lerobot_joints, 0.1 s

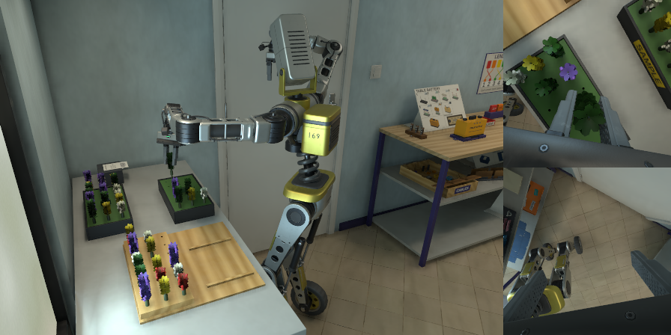R joints 10 129 18 103 -44 104 -158, 297 -359 475, 0 0 -100, 0 -100 0, 110. L joints 96 47 -96 94 85 -100 141, 474 288 218, -3 26 -96, 100 10 0, 28. Torso joints 454. Base. Camera -467 1410 839, 41 -81 -41, -89 -45 0
{"right_j1.pos": 9.7, "right_j2.pos": 128.8, "right_j3.pos": 17.9, "right_j4.pos": 103.4, "right_j5.pos": -44.4, "right_j6.pos": 104.0, "right_j7.pos": -157.7, "right_grip.pos": 100, "left_j1.pos": 96.1, "left_j2.pos": 47.2, "left_j3.pos": -96.5, "left_j4.pos": 93.5, "left_j5.pos": 84.5, "left_j6.pos": -99.8, "left_j7.pos": 141.0, "left_grip.pos": 26, "t1.pos": 454.4, "forward.pos": 0.0, "left.pos": 0.0, "turn_left.pos": 0.0}

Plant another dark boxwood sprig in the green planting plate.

{"right_j1.pos": 9.7, "right_j2.pos": 128.8, "right_j3.pos": 17.9, "right_j4.pos": 103.5, "right_j5.pos": -44.5, "right_j6.pos": 104.0, "right_j7.pos": -157.7, "right_grip.pos": 100, "left_j1.pos": 91.4, "left_j2.pos": 46.4, "left_j3.pos": -97.5, "left_j4.pos": 92.9, "left_j5.pos": 81.3, "left_j6.pos": -95.4, "left_j7.pos": 142.1, "left_grip.pos": 0, "t1.pos": 454.5, "forward.pos": -0.1, "left.pos": 0.0, "turn_left.pos": 0.0}
